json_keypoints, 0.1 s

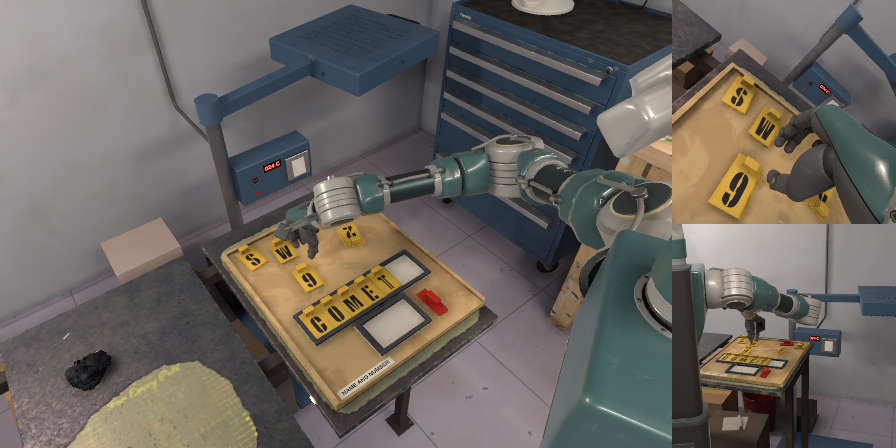R 601 -236 75, 1 -2 -100, 91 -41 2, 29, tips 15 25 124, 24 69 126, 6 69 125, -10 40 66, -21 39 60. Camera 172 328 808, 38 -62 -69, -87 -50 -4
{"arm": {"points": [599.7, -234.3, 195.5, 578.9, -226.1, 75.0, 623.7, -246.5, 76.0], "thumb": [15.3, 24.8, 124.3], "index": [23.8, 68.7, 125.5], "middle": [6.2, 69.2, 125.5], "ring": [-10.0, 40.5, 66.3], "little": [-21.2, 39.0, 59.9]}}

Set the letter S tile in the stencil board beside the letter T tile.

{"arm": {"points": [654.0, -220.6, 195.8, 632.8, -213.2, 75.4, 678.3, -231.6, 76.3], "thumb": [15.3, 24.9, 124.3], "index": [24.1, 68.9, 125.5], "middle": [6.3, 68.6, 125.3], "ring": [-10.0, 40.5, 66.5], "little": [-21.0, 39.1, 59.9]}}
